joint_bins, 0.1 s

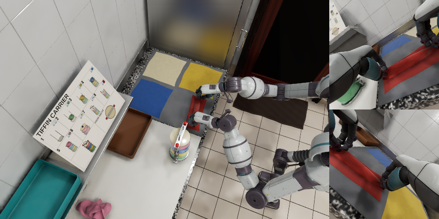R joints 51 23 -27 112 11 -69 20, 781 -101 42, 35 1 -94, 91 25 34, 0, tips 22 50 154, 30 68 155, 5 61 154. L joints 48 21 -30 117 -4 -77 40, 755 97 42, 36 0 -93, -93 -6 -36, 0, tips 23 -57 152, 30 -75 153, 5 -63 154. Torso joints 447. Base. Camera 622 890 1519, 20 -47 -86, -92 -39 0

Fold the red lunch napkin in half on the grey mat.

127 128 128 128 127 130 128 1 128 128 128 128 128 128 128 128 128 127 128 127 128 126 129 128 0 128 128 128 128 128 128 128 128 128 128 128 128 128
